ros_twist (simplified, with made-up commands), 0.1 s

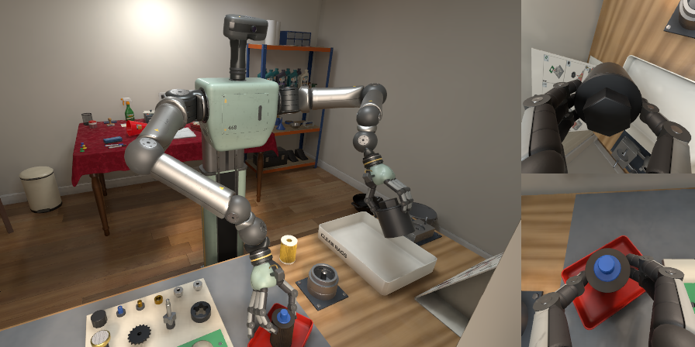R 727 -166 72, 66 4 -75, 6 -100 0, 54, tips 0 -36 144, 23 33 147, 0 36 146, -23 79 145. L 658 268 252, 63 4 -78, -74 -28 -61, 84, tips 0 51 144, 23 -46 146, 0 -51 146, -23 -43 146. Base. Camera 1136 -472 710, -80 44 -42, 46 88 5

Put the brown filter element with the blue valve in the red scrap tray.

right_twist: {linear: {x: 0.009, y: 0.006, z: 0.020}, angular: {x: 0.00, y: 0.00, z: 0.00}}
right_gripper: {position: 0.054}
right_thumb: {thumb_x: 0.000, thumb_y: 0.000, thumb_z: 0.000}
right_index: {index_x: 0.000, index_y: 0.011, index_z: -0.007}
right_middle: {middle_x: 0.000, middle_y: 0.021, middle_z: 0.002}
right_ring: {ring_x: 0.000, ring_y: 0.000, ring_z: 0.000}
left_twist: {linear: {x: 0.003, y: 0.000, z: -0.002}, angular: {x: 0.00, y: 0.00, z: 0.00}}
left_gripper: {position: 0.069}
left_thumb: {thumb_x: 0.000, thumb_y: 0.000, thumb_z: 0.000}
left_index: {index_x: 0.000, index_y: 0.000, index_z: 0.000}
left_middle: {middle_x: 0.000, middle_y: 0.000, middle_z: 0.000}
left_ring: {ring_x: 0.000, ring_y: 0.000, ring_z: 0.000}
cmd_vel: {linear: {x: 0.000, y: 0.000}, angular: {z: 0.00}}
